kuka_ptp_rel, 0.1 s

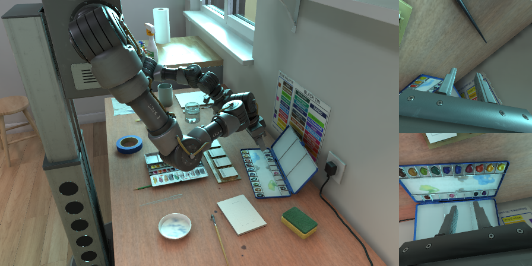R joints 23 5 -27 87 -25 -82 51, 588 -119 114, 42 0 -91, 0 100 -1, 34. L joints 22 20 -36 89 -26 -54 3, 597 149 93, 59 -20 -78, 75 49 44, 40. Torso joints 853. Base. Camera 94 -1004 786, 23 82 -53, 96 -28 0

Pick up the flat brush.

R: PTP_REL {A1 0.04, A2 -0.01, A3 -0.04, A4 -0.07, A5 0.02, A6 0.02, A7 0.01}
L: PTP_REL {A1 0.28, A2 -1.52, A3 2.01, A4 -1.19, A5 -1.83, A6 -2.90, A7 2.07}
